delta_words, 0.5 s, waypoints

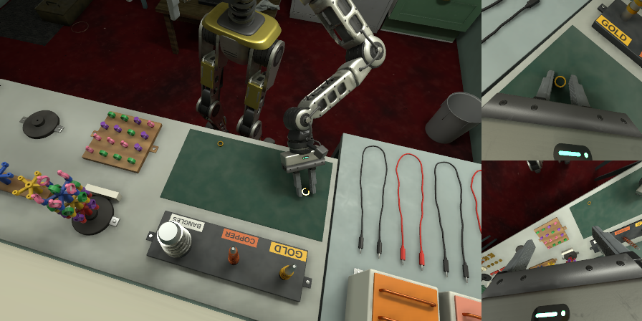R -184 359 570, 0 100 0, 86 0 -51, 110. L 195 743 307, 18 71 -68, -97 0 -25, 30. Base. Camera 759, 1 88 48, 100 -1 0

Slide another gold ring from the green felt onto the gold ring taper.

R right 0 L up 5 near 2 close 30 B500500500
